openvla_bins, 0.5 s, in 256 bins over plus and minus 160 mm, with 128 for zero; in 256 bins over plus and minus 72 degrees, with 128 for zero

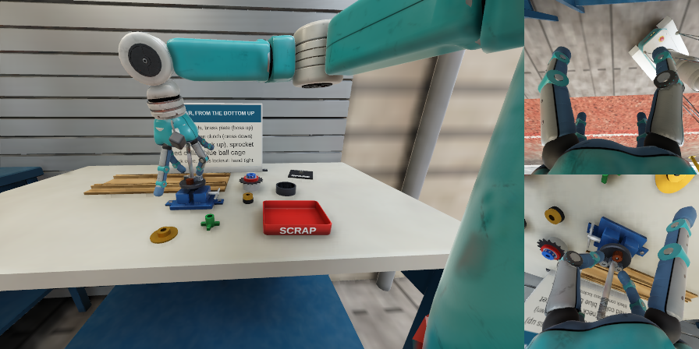R -167 -12 406, 6 81 59, -95 -14 29, 32, tips 0 -23 123, 92 0 112, 0 22 123, -94 0 111. L -456 79 30, 0 95 31, 70 -23 68, 126, tips 0 73 123, 73 0 123, 0 -73 123, -73 0 123. Base. Head -46 18. Camera 215, 0 -95 -32

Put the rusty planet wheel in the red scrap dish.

128 141 132 128 128 128 65 128 128 128 127 128 129 128 128 128 127 128 127 128 128 128 128 128 128 255 128 128 128 128 128 128 128 128 128 128 128 128 128 128 128 128 128
